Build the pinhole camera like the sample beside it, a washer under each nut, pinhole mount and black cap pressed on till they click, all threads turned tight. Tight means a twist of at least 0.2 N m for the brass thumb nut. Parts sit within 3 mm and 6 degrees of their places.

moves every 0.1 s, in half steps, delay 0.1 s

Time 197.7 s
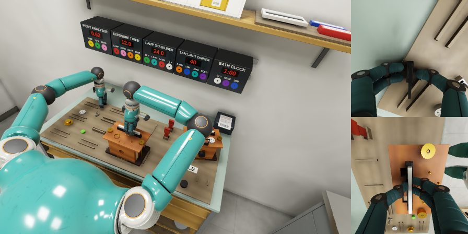C543 R471665397498600501470500405003t500491646i512512646m488510647e539613361 L407703480500600500513500401022t500520629i512481630m488481630e367643417

Rt500507497i500495499m500494498 Lt500497500i500504500m500504500
Rt500502499i500498499m500498499 Lt500495500m500505500
Rt500499500i500501500m500501500 Li500504500
Rt500498500i500502500m500502500 Lt500496500i500504500m500505500
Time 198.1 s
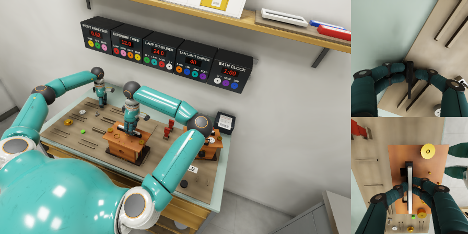C543 R471665397498600501470500405005t500490646i512512647m488511647e539613361 L407703480499600500513500401016t500517629i512484630m488484630e367643417

Rt500497500i500504500m500503500 Lt500497500i500504500m500504500
Rt500496500i500504500m500504500 Li500504500m500504500
Rt500488500i500512500m500511500 Lt500497500i500504500m500504500
Rt500483499i500516500m500516499 Lt500501500i500500501m500500501
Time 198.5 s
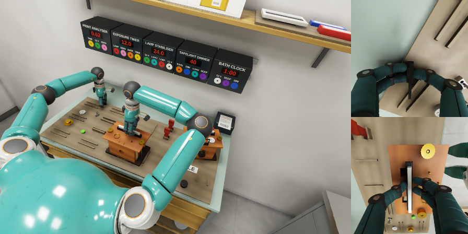C543 R471664397498600501470500405012t500486646i512516647m488514647e539613361 L407703480499600500513501401010t500515629i512488630m488488630e367643417

Ri500512500m500513499 Lt500499499i500501499m500501499
Lt500497498i500502499m500502499
Rt500497500
Lm500503499
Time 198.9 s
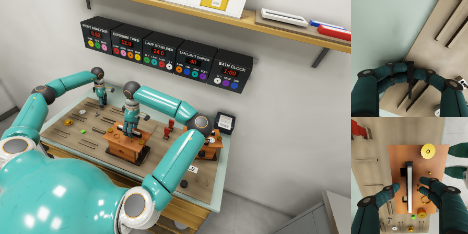C543 R471664397498600501470500405041t500470645i512529647m488528646e539613361 L407703480499600500513501401009t500515629i512488630m488489630e367643417

R501496502499502498500 Lt500497499i500503499
R502472503499504498500
R508448507500510500500 L500500500
R530456517500536500500e507476482 L500496500
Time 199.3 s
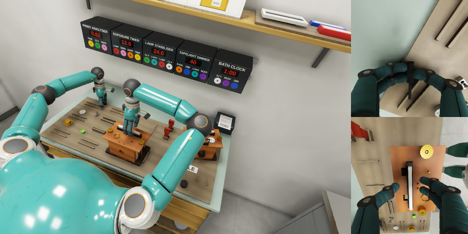C543 R471661397498600501468500405042t500470645i512529647m488529646e538612361 L407703480499600501513501401008t500514629i512489630m488489630e367643417

R552480529500562500500e518482477 L500488500
R563502535500576500500 L502468499
R565516537499580498500 L504448495
R567524537499580498500 L511430482500504500500
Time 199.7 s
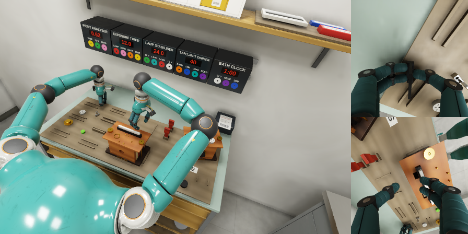C543 R482657403498600501429500429042t500470645i512529647m488529646e541608357 L407698480500600500513501401008t500514629i512489630m488489630e367642417

R567524537499580498500e519504486 L521422464500506500500
R565522537500580500500e515500486 L533432441500508500500
R565522537502580499500 L541446422500512500500e470466487
R565524537500580497500 L546460411498514501500
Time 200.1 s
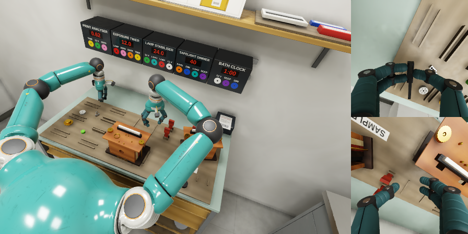C543 R497662411499600501402500482042t500470645i512529647m488529646e546610354 L412684470500600501508501400008t500514629i512489630m488489630e363635416

R566522538499580498500 L549466409497512500500
R565526537499578498500 L551470407497512500500
R561528535500572500500 L551468407497514500500
R540538523500548500500e504512502 L552468406499514498500
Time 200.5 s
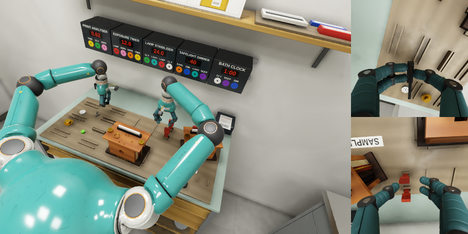C543 R511667419501600501408501539042t500470645i512529647m488529646e548612354 L423676451499600501499501400008t500514629i512489630m488489630e360630414

R519546508500524500500 L552468406500514500500
R504532502 L550468406498514501500e520474500
L551468407497514500500e528472501
L551470407497514500500
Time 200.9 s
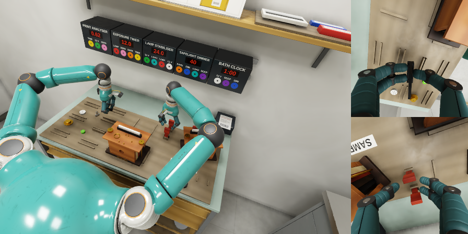C543 R515674421501600500416500554042t500470645i512529647m488529646e549615354 L434669431500600501488501401008t500514629i512489630m488489630e362625414

L551470407498514501500
L551468407500514500500
L551468407499512498500
L551468407499512498500
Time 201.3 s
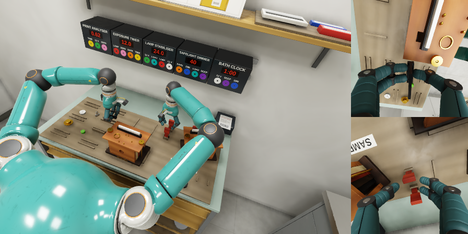C543 R515674421501600501416500554042t500470645i512529647m488529646e549615354 L445662411500600501478501402008t500514629i512489630m488489630e371620415

L551470407500514500500
L549476409498514501500e568470491
L548486414497512500500e564474489
L539516431499510498500
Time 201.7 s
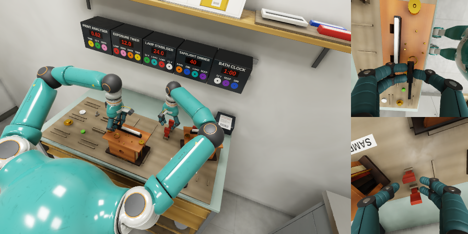C543 R515675421501600501416500554042t500470645i512529647m488529646e549615354 L456657391500600501469500405008t500514629i512489630m488489630e385615414

L527544452499508498500
L514558475
L506554491
L500532497
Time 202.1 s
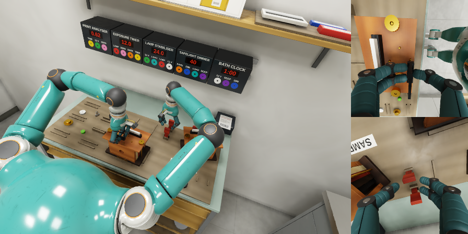C543 R515674421501600501416500554042t500470645i512529647m488529646e549615354 L461665382500600500464500407008t500514629i512489630m488489630e395616414

hold
L500500500
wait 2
L501504502
L501506502
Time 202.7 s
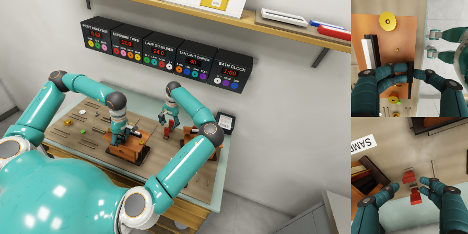C543 R515674421501600501416500554042t500470645i512529647m488529646e549615354 L461668382501600500464500407008t500514629i512489630m488489630e395618414

L501508502
L501510502
L500510500
L500510500
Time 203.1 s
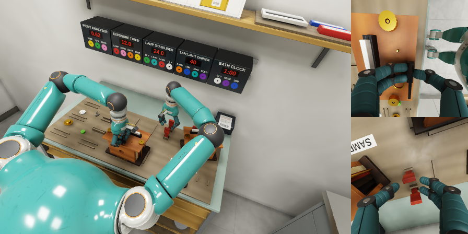C543 R515674421501600501416500554042t500470645i512529647m488529646e549615354 L461670382500600500464500407008t500514629i512489630m488489630e395619415

L500510500
L498512501
hold
hold
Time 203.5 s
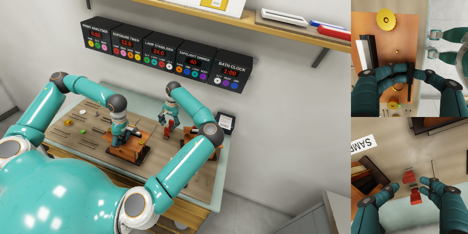C543 R515674421501600501416500554042t500470645i512529647m488529646e549615354 L461671382501600500464500407008t500514628i512489630m488489630e395620415

L500504500
hold
L502500499
L502488499
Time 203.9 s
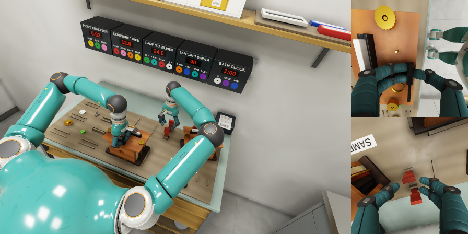C543 R515674421501600501416500554042t500470645i512529647m488529646e549615354 L461672382500600500464500407008t500514629i512489630m488489630e395621415

L500480500
L500484500504500499500
L500496500506500498500
L500500500506500498500
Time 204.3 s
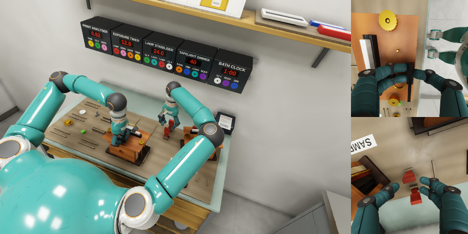C543 R515674421501600501416500554042t500470645i512529647m488529646e549615354 L461669382501600501464501407008t500514629i512489630m488489630e395619415

L500500500
hold
hold
L500502500500498500500
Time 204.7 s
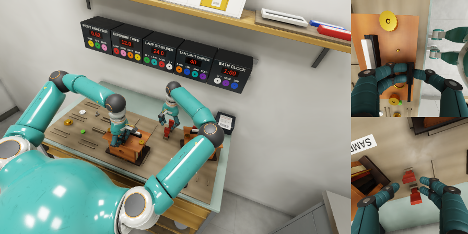C543 R515674421501600501416500554042t500470645i512529647m488529646e549615354 L461669382502600504464504407008t500514629i512489630m488489630e395619414

L500506500500496500500
L500510500
L500512500
L499510498e496498501
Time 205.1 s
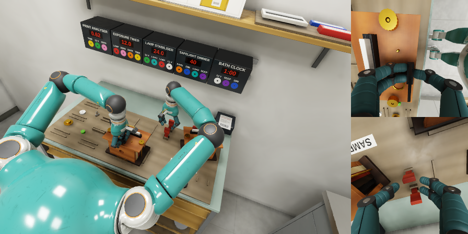C543 R515674421501600501416500554042t500470645i512529647m488529646e549615354 L461671382502600504466504406008t500514629i512489630m488489630e395619415

L497508500
hold
hold
hold
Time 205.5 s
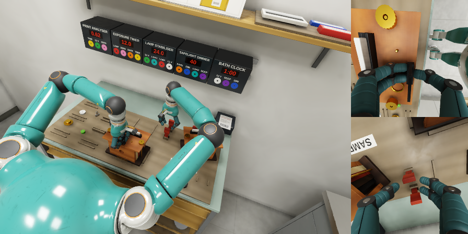C543 R515674421501600501416500554042t500470645i512529647m488529646e549615354 L461672382502600504466504406008t500514629i512489630m488489630e395619415

hold
Lt500499500i500501500m500501500
Lt500501500i500499500m500499500
Lt500502500i500498500m500498500
Lt500504500i500496500m500496500
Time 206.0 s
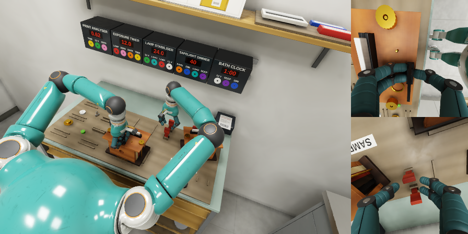C543 R515674421501600501416500554042t500470645i512529647m488529646e549615354 L461672382502600504466504406010t500515629i512488631m488488631e395619415

Lt500504500
Li500497500m500497500
Li500498500m500497500
Li500498500
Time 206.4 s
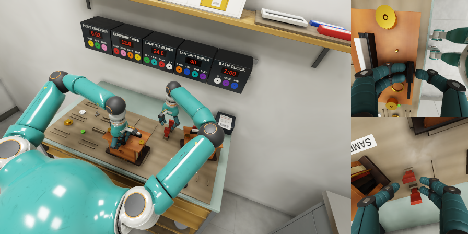C543 R515674421501600501416500554042t500470645i512529647m488529646e549615354 L461672382502600504466504406017t500519629i512484631m488485631e395619415

Lt500500501
hold
hold
Lt500507500i500492500m500492500
hold
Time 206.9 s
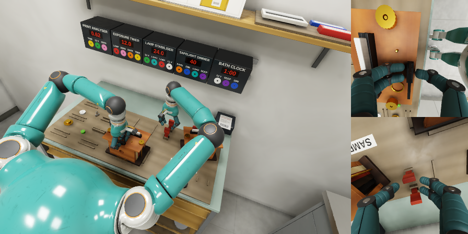C543 R515674421501600501416500554042t500470645i512529647m488529646e549615354 L461672382502600504466504406019t500519630i512483631m488483631e395619415

Li500493500m500493500
Lt500503500
hold
Li500499500
hold
